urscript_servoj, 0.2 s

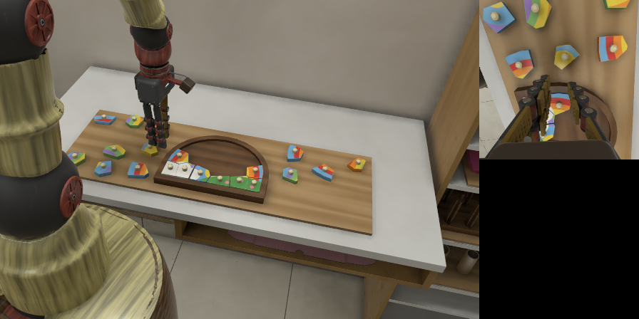R joints -13 9 39 102 -1 30 -81, 492 108 85, 0 -1 -100, 100 9 0, 27. Torso joints 249. Base. Camera -235 -397 792, 69 28 -67, 42 -91 5
servoj([-0.2330, 0.1527, 0.6776, 1.7840, -0.0204, 0.5289, -1.4087])
rq_move(203)
set_torso([0.249])
set_base([0.000, 0.000, 0.0000])

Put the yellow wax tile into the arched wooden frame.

servoj([-0.2943, 0.2004, 0.6783, 1.7406, -0.0129, 0.5203, -1.4328])
set_base([0.000, 0.000, 0.0001])
